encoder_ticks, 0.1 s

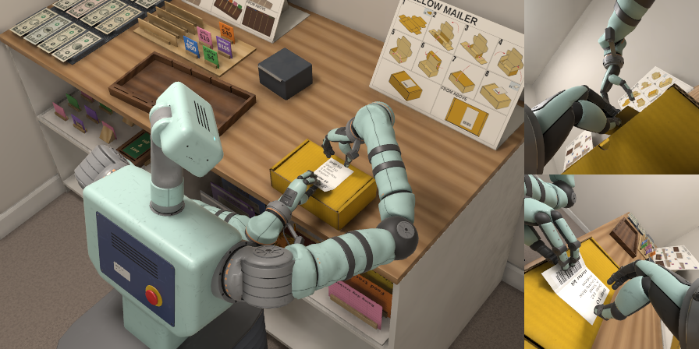R joints 77 40 -42 83 120 -93 -8, 565 -51 910, 0 0 -100, 5 100 0, 41, tips 13 13 104, 18 66 105, 4 66 105. L joints 43 9 -66 110 -33 -105 109, 480 -47 884, 88 -1 -48, -47 -8 -88, 0, tips 12 -36 104, 17 -44 105, 4 -47 105. Torso joints 166. Base. Camera -467 -837 2230, 48 49 -72, 65 -75 -8
2928,2502,1571,2995,3410,989,1962,41,13,13,104,18,66,105,4,66,105,2537,2156,1299,3297,1671,853,3284,0,12,-36,104,17,-44,105,4,-47,105,166,0,0,2048

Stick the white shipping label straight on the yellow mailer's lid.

2902,2495,1569,2997,3385,1006,1944,41,13,13,105,17,66,105,4,66,105,2537,2156,1299,3299,1672,853,3283,0,13,-44,100,16,-35,101,4,-44,104,166,0,0,2048
